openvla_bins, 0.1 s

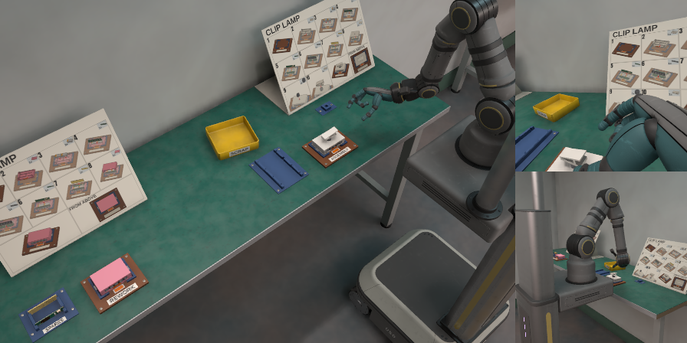R 306 -186 1605, -66 74 14, -62 -63 46, 33, tips 13 8 105, 13 70 105, 5 37 62. Base. Camera 1252, -1 -64 -77

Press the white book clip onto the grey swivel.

done
